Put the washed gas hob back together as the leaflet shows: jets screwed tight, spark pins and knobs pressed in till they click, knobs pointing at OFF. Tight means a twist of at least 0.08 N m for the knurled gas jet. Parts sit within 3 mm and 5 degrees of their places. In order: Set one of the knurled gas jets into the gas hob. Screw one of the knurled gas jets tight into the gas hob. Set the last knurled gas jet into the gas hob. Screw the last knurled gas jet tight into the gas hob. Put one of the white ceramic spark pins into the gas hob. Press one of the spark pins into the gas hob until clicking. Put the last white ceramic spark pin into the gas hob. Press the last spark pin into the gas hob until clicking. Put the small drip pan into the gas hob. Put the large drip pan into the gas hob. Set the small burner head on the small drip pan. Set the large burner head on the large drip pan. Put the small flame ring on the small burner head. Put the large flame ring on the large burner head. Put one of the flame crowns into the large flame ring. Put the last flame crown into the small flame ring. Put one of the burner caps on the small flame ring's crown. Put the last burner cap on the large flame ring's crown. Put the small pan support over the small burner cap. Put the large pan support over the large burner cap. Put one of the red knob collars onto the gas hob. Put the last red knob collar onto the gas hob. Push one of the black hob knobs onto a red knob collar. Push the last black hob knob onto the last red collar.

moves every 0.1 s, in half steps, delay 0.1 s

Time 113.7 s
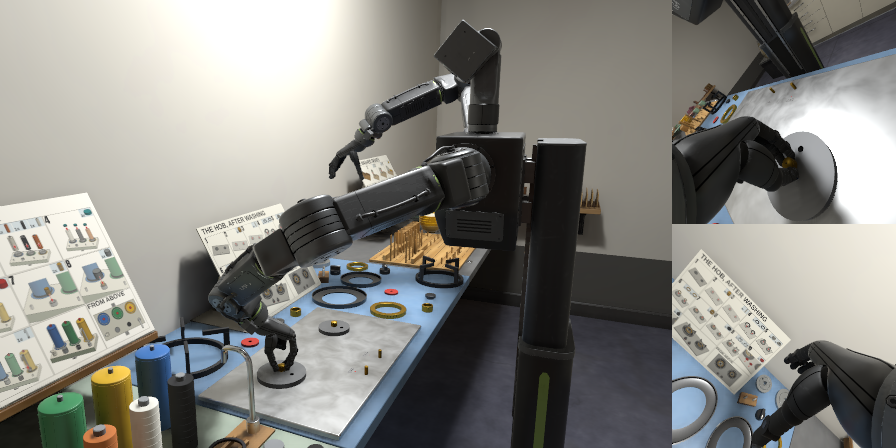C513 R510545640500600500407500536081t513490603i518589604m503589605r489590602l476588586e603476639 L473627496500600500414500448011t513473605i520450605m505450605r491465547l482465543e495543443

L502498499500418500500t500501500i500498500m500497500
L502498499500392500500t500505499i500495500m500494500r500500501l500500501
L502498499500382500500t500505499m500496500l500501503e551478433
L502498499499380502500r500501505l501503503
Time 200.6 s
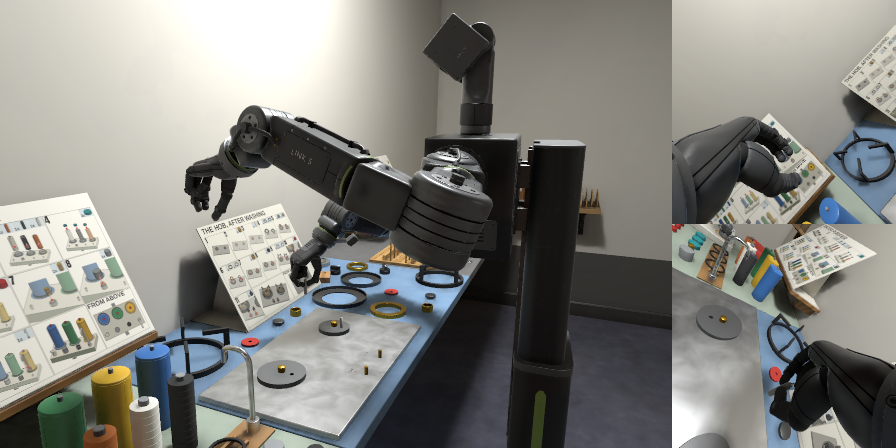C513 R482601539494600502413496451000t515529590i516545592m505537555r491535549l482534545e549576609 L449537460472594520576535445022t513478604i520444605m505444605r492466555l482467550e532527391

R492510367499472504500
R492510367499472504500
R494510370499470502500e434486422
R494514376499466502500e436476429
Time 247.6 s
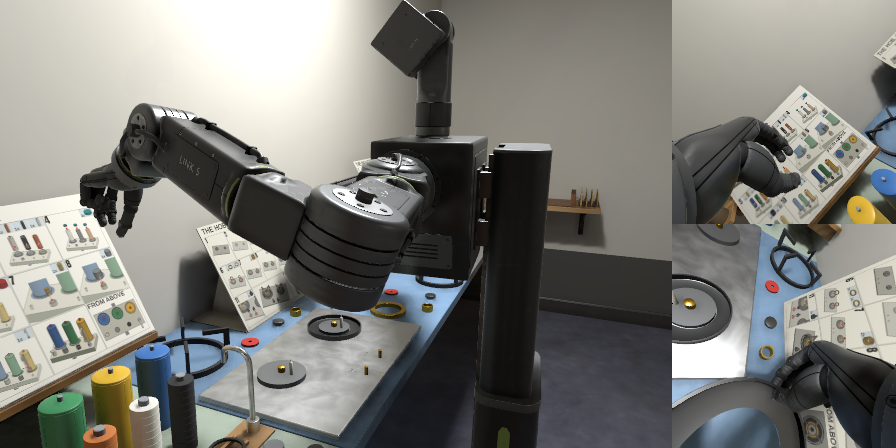C513 R483608598530594517418534455000t512533604i520543604m506545604r492535547l482535543e559537611 L422537431472594520576535445022t513478604i520444605m505444605r492466555l482467550e505527362

R468478373
R466482373501500496500
R467486371
R469488371501500498500
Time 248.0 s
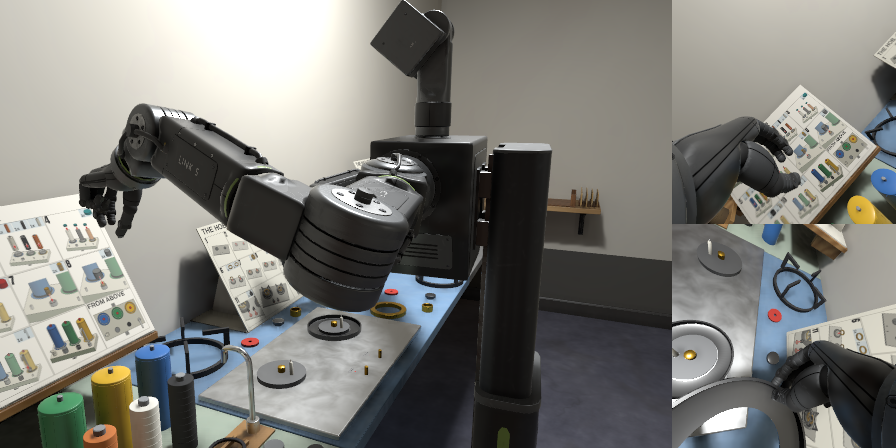C513 R476602574532593518419537455000t512533604i520543604m506545604r492535547l482535543e544538609 L422537431472594520576535445022t513478604i520444605m505444605r492466555l482467550e505527362

R469490371501500498500t503524488i497493497r499501499e403510468
R469494371e401510461
R469496371501500498500e396512449
R469500371501498498500e391504437
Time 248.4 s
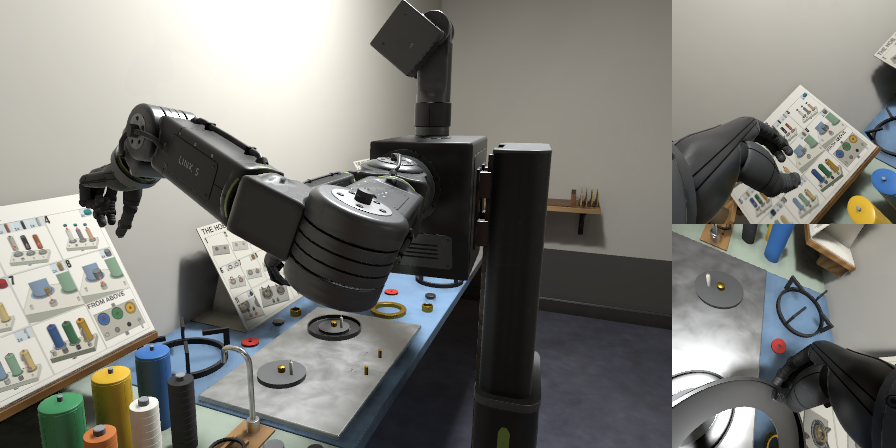C513 R471601553533593518419538455000t512533604i519544604m506545604r491536547l482535543e531540605 L422537430472594520576535445022t513478604i520444605m505444605r492466555l482467550e505527362

R469502371501498498500e391494429
R469506371502500499500e393484421
R468508373502500499500e398486410
R468510373e408492405
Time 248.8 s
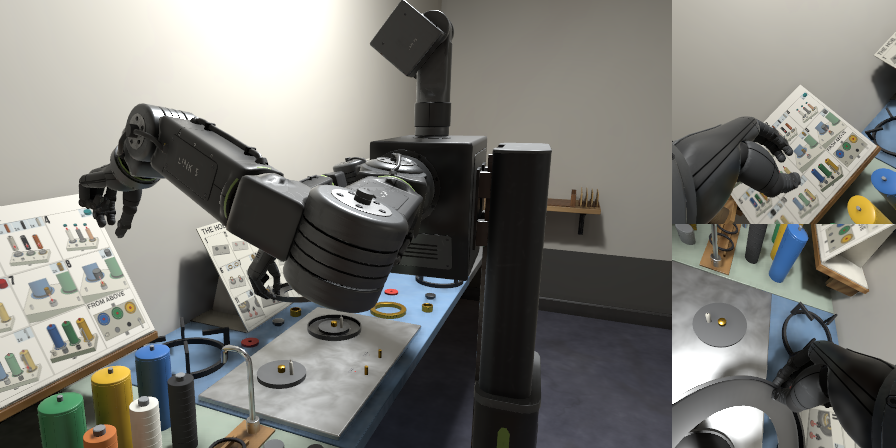C513 R464602527535592520420540455000t512533604i519544604m506545604r491536547l482535543e507539589 L421537430472594520576535445022t513478604i520444605m505444605r492466555l482467550e505527362

R468512373501500498500e418504397
R470514374501500498500e424492390
R470518380e435498387
R472524389e449508391
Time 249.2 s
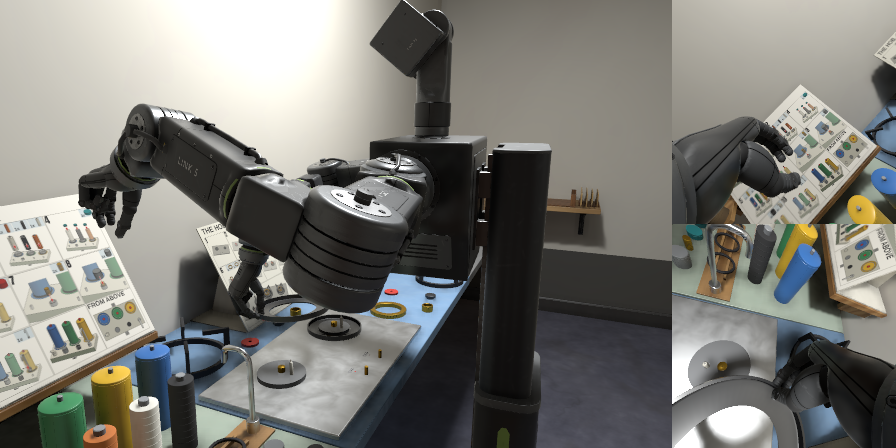C513 R459604507536591520421541456000t512533604i519544604m506545604r491536547l482535543e496539575 L421537430472594520576535445022t513478604i520444605m505444605r492466555l482467550e505527362

R477534409500500500500e467524408
R486548438e481534431
R492552467
R499546487
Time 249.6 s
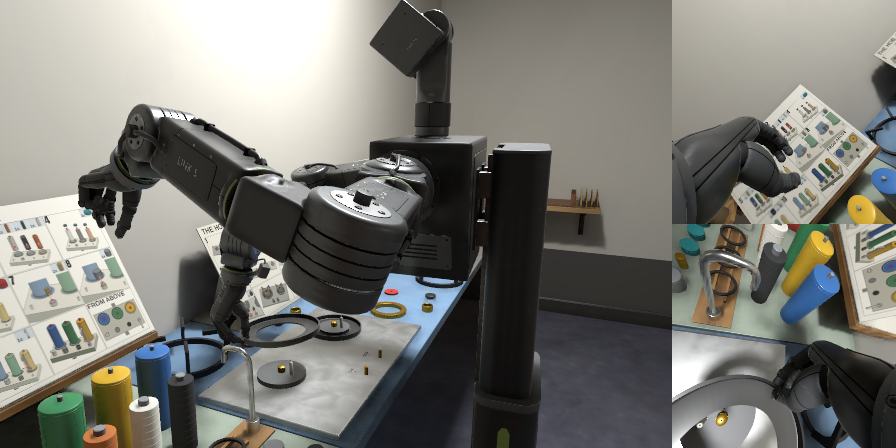C513 R454610490537591521421542456000t512533604i519544604m506545604r491536547l482535543e489541557 L421537430472594520576535445022t513478604i520444605m505444605r492466555l482467550e505527362

R502532499e505530491
hold
hold
hold
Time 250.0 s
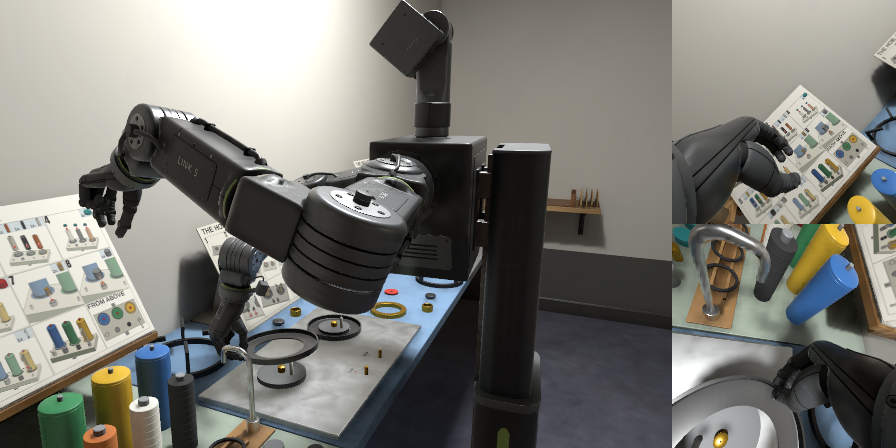C513 R454617488536591521421542456000t512533604i519544604m506545604r491536547l482535543e489547555 L422537430472594520576535445022t513478604i520444605m505444605r492466555l482467550e505527362

hold
hold
R501498502
R503498505
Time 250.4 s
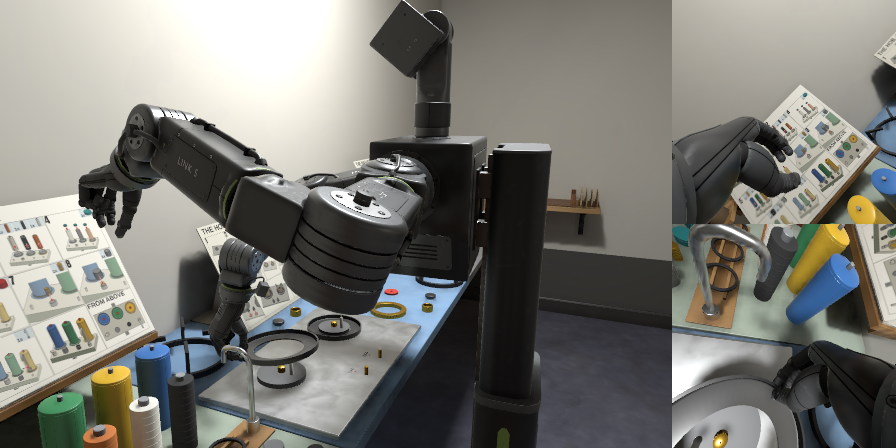C513 R454617488536591521421542456000t512533604i519544604m506545605r491536547l482535543e489547555 L421537430472594520576535445022t513478604i520444605m505444605r492466555l482467550e505527362

hold
hold
hold
hold
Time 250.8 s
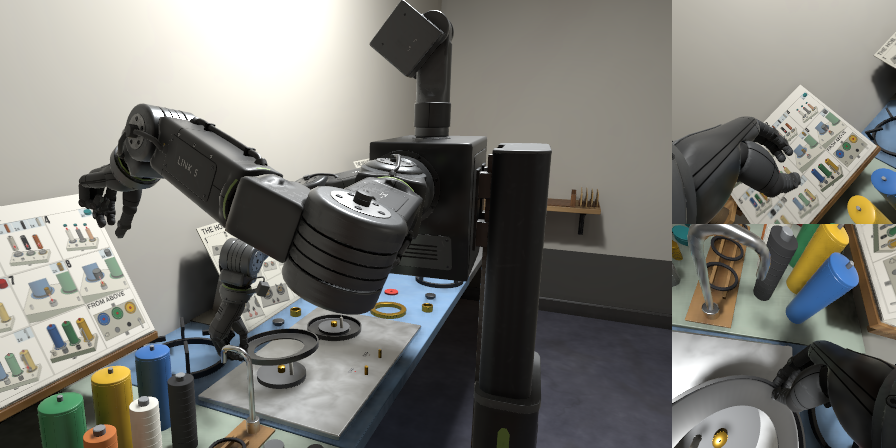C513 R454617488536591521421542456000t512533604i519544604m506545605r491536547l482535543e489547555 L421537430472594520576535445022t513478604i520444605m505444605r492466555l482467550e505527362

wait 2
R505502497502498501500
R508506492505496503500
R512512487508494508500
R513518481509494513500e500518477
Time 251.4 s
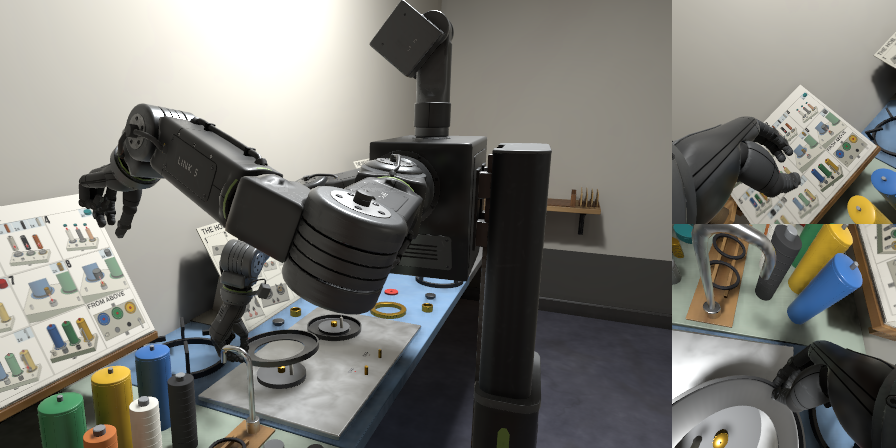C513 R454619487534591524421541455000t512533604i519544604m506545604r491536547l482535543e489547554 L421537430472594520576535445022t513478604i520444605m505444605r492466555l482467550e505527362

R514526479510494515500e506536477
R513532481509494513500e510546478
R511532489506496508500e511544482
R507530496e511538489
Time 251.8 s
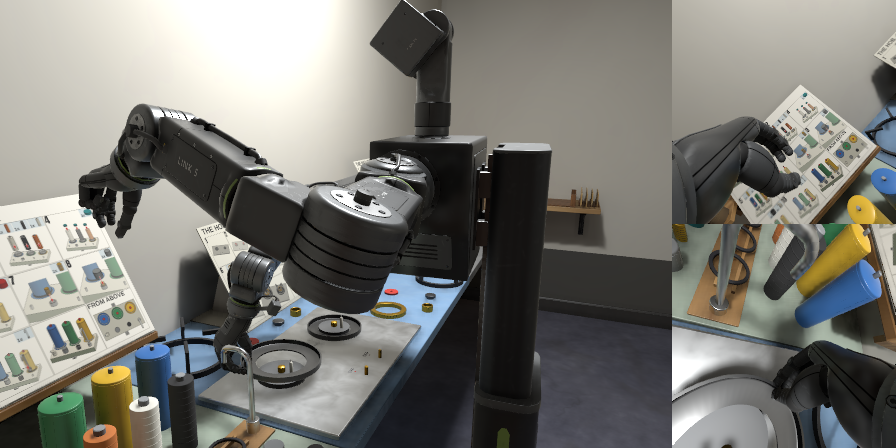C513 R456624484526592529419537454000t513533604i519544604m506545604r491536547l482535543e490554550 L422537430472594520576535445022t513478604i520444605m505444605r492466555l482467550e505527362

hold
R504508501
R501500502
hold
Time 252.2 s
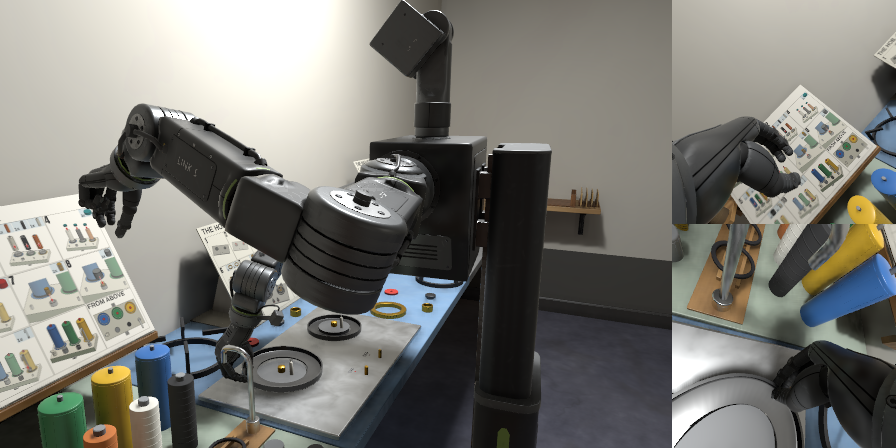C513 R456627484525592530419537454000t513533604i519544604m506545604r491536547l482535543e491557550 L421537430472594520576535445022t513478604i520444605m505444605r492466555l482467550e505527362

hold
hold
hold
hold
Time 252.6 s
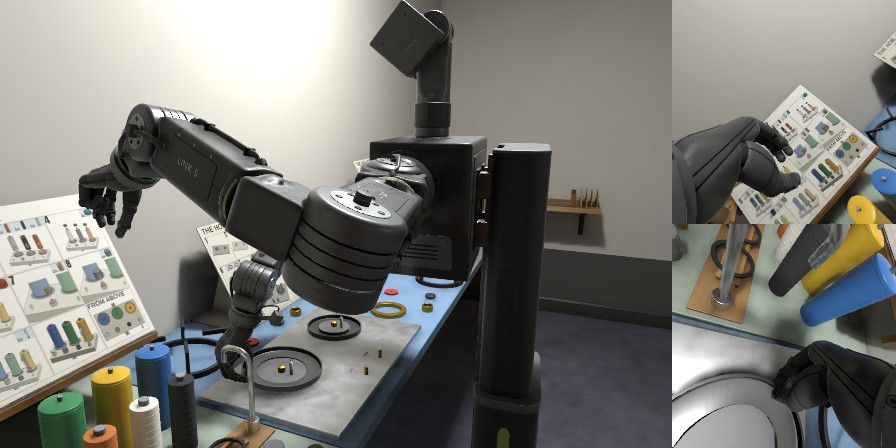C513 R456627484525592530419537454000t513533604i519544604m506545604r491536547l482535543e491557550 L421537430472594520576535445022t513478604i520444605m505444605r492466555l482467550e505527362

R501498502
R499500504499502496500e506512500
R498502506498504493500e508518500
R498506506
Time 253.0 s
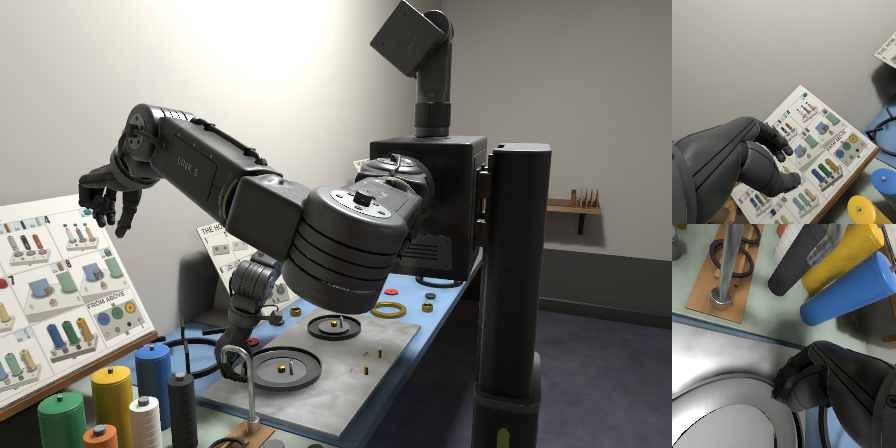C513 R456627484527592529419538455000t513533604i519544604m506545604r491536547l482535543e492558550 L421537430472594520576535445022t513478604i520444605m505444605r492466555l482467550e505527362

R501508504e509520498
R501508502e511524497
R502510501e512524495
R504510501501500498500e512522495
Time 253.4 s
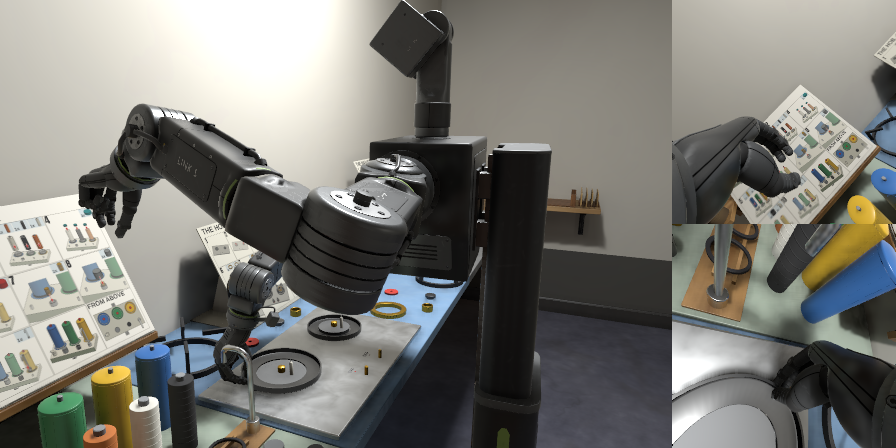C513 R455629485528592528419539455000t513533604i519544604m506545604r491536547l482535543e494562550 L421537430472594520576535445022t513478604i520444605m505444605r492466555l482467550e505527362

R504512501e510518494
R504512501
R502508501
R502498501
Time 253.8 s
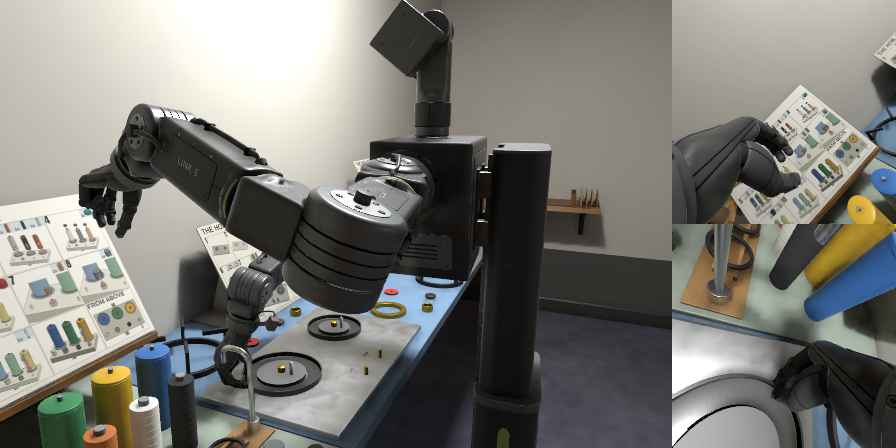C513 R455631485529591528420539455000t512533604i519543604m506544604r491536547l482535543e495564549 L422537430472594520576535445022t513478604i520444605m505444605r492466555l482467550e505527362

hold
hold
hold
hold
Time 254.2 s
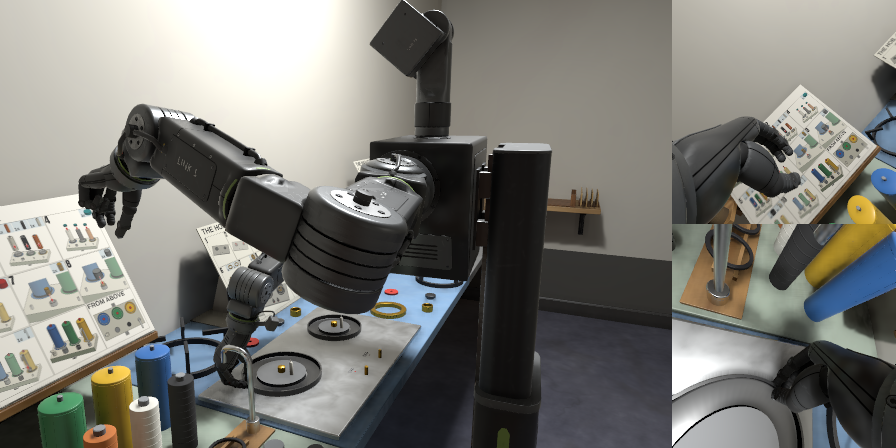C513 R455631485529591528420539455000t512533604i519544604m506545604r491536547l482535543e495564549 L421537430472594520576535445022t513478604i520444605m505444605r492466555l482467550e505527362

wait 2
R502500501500500500500
R502504501
hold
R502498501
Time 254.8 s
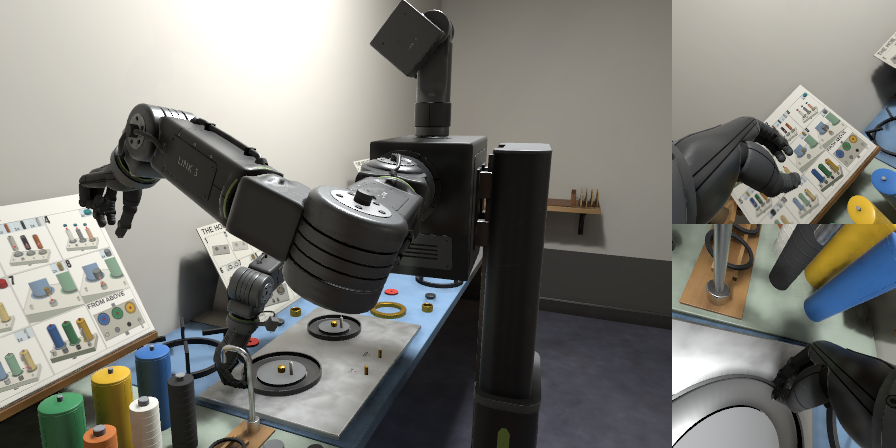C513 R455631485529592528420539455000t512532604i518543604m506544604r491536547l482535543e495565549 L422537430472594520576535445022t513478604i520444605m505444605r492466555l482467550e505527362

hold
hold
hold
hold
hold
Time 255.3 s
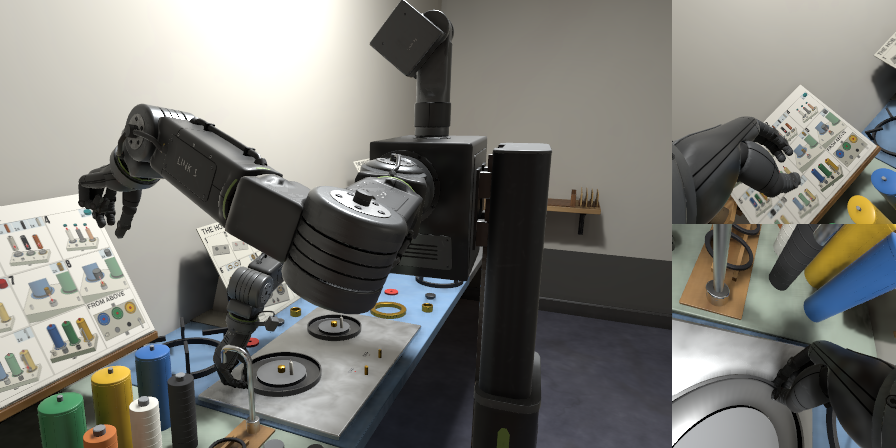C513 R455631485529592528420539455000t512533604i519543604m506545604r491536547l482535543e495565549 L422537430472594520576535445022t513478604i520444605m505444605r492466555l482467550e505527362

R503500503500500500500t501521491i500494497m499491496
Rt500509497i500497499m499496498
Rt500499500i499500500m500501500
Rt500499500i499501500
Rt500499500i500502500m501503500
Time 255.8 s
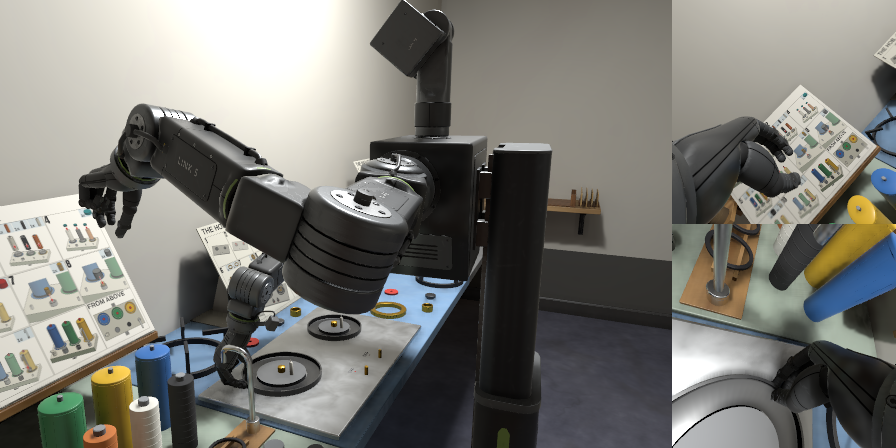C513 R455631485529592528420539455001t512531605i519544604m505545604r491536547l482535543e495565549 L422537430472594520576535445022t513478604i520444605m505444605r492466555l482467550e505527362

Rt500498499i500503500m500503500
Ri500504500m500503500
hold
Rt500499500i500504501
hold
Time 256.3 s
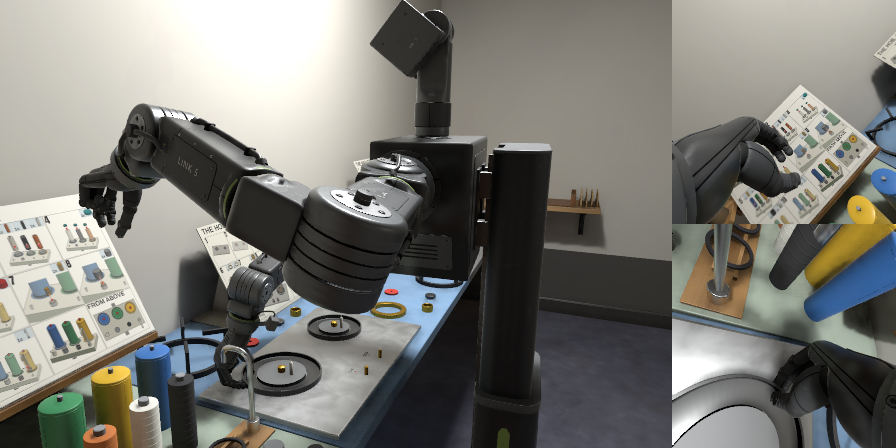C513 R455630485529592528420539455007t512528604i518546604m506549604r491536547l482535543e495565549 L422537430472594520576535445022t513478604i520444605m505444605r492466555l482467550e505527362

hold
hold
Ri500504502
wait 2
R502474501i501505502
R502448501e485466510
R502430501i501502500r500500501l500500501e476446512
R504434501i501499500m500501501r500499503l500499503e475440510
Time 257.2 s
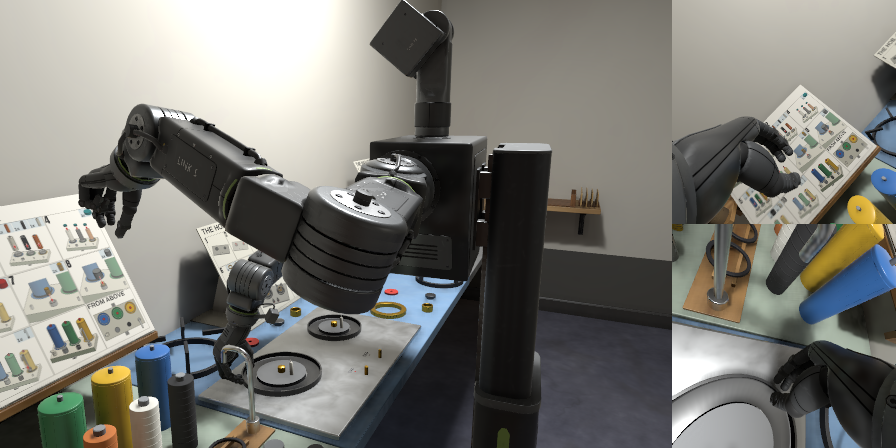C513 R455624485528592528419539455009t512528604i519551605m506549604r491536547l482535543e493560551 L421537430472594520576535445022t513478604i520444605m505444605r492466555l482467550e505527362

R504456501m500502501l501497504e484458506
Ri501500500r500498505l500499503e491478502
Rr500500503
Rt500500501i500501500r500500503l500500501
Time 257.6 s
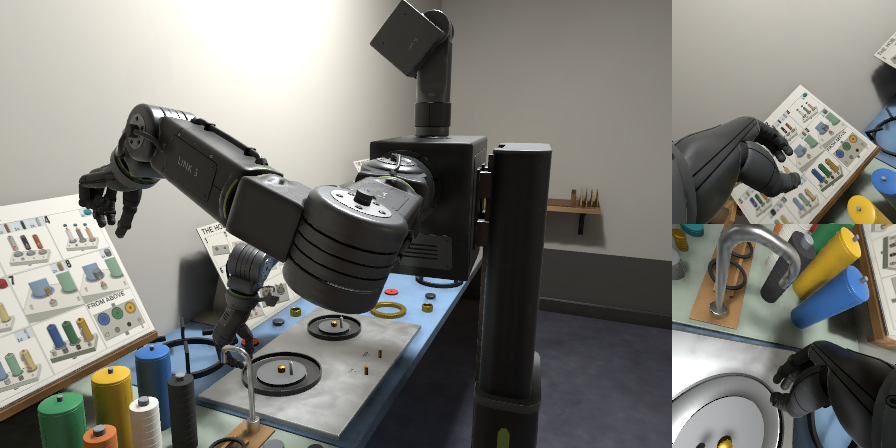C513 R455618485529592528420539455009t512528604i520550605m506550605r491534551l482533547e491554552 L422537430472594520576535445022t513478604i520444605m505444605r492466555l482467550e505527362

Rr500501503l501500501
Rr500499502l501500502
Rt500493501i501510501m500504501r500499502l501500502
Rt500474501i501530499m500520501r500498511l500499505
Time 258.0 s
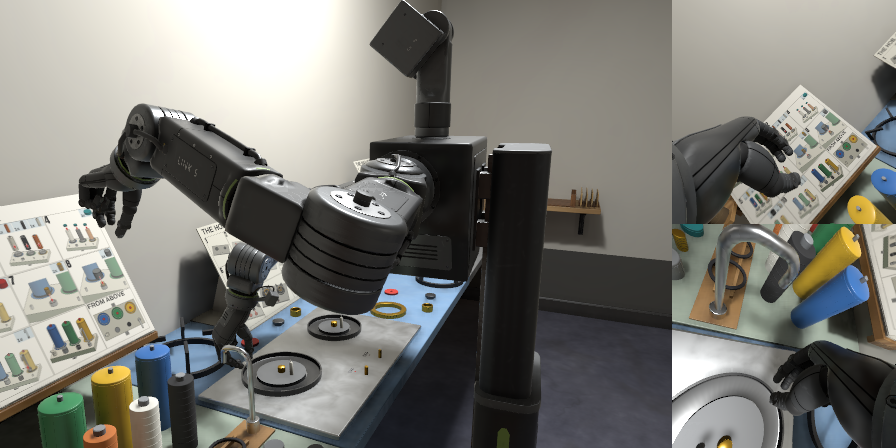C513 R455618485529592528420539455012t512527605i520552606m506551605r491534555l482533549e491554552 L422537430472594520576535445022t513478604i520444605m505444605r492466555l482467550e505527362

Rt500455494i499547491m499541496r498518536l499504525
Rt500451486i499547485m498550488r496556540l495532539
Rt499465485i497530487m498541485r497577520l491566521
Rt500481487i498515490r500561498l492565500
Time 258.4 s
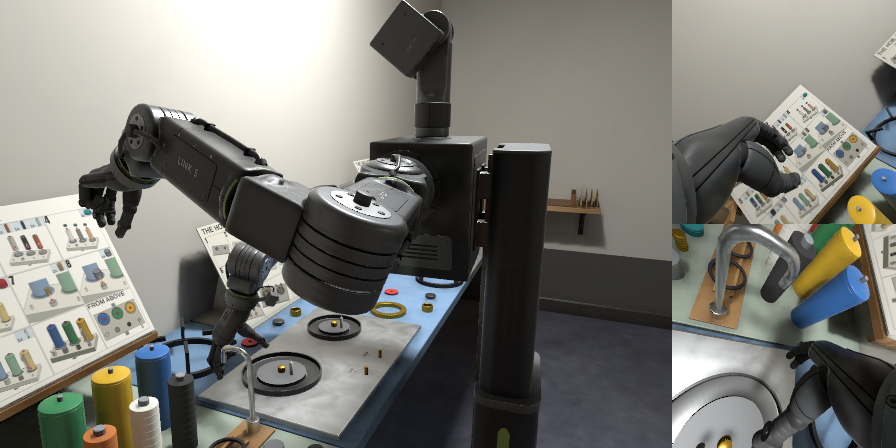C513 R455618485529592528420539455081t512481599i520601596m505596600r489565597l477546584e491554552 L421537430472594520576535445022t513478604i520444605m505444605r492466555l482467550e505527362

Rt501493493l499543481
Rr501509494
R502496501l501505494
R502484501m500500499r500501499e494484498
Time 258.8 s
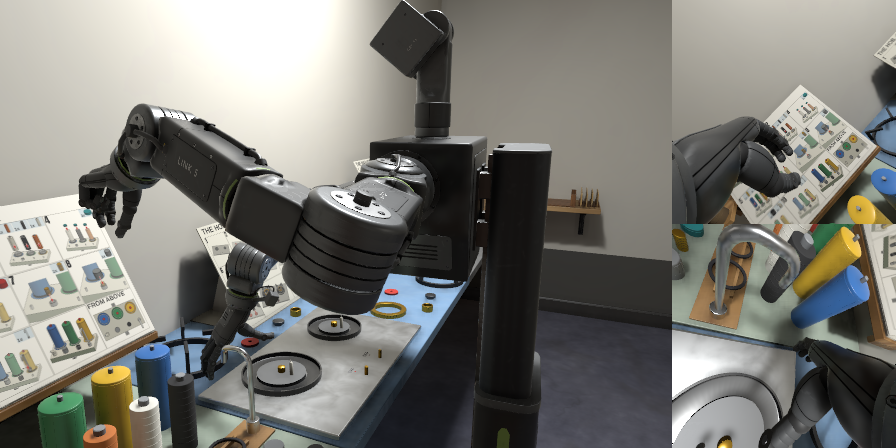C513 R455618485529592528420539455081t513469589i518610589m504611591r489611588l474603573e491554552 L422537430472594520576535445022t513478604i520444605m505444605r492466555l482467550e505527362

R502472501l500503497e492476500
R504476501e493478502
R504486501
hold
